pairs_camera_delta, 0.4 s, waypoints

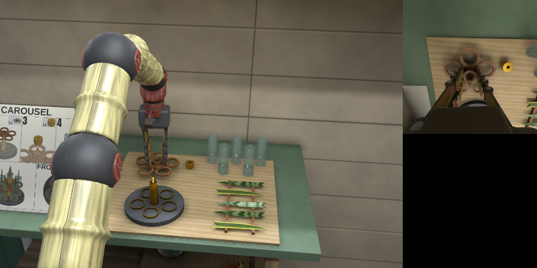R -144 76 1398, -1 88 48, 100 3 -3, 31. Camera 1665, 1 -87 -49

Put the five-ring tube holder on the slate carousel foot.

position x=+3 y=-45 z=-74 rotation rx=+0.0 ry=-10.3 rz=-5.7 grip=-31
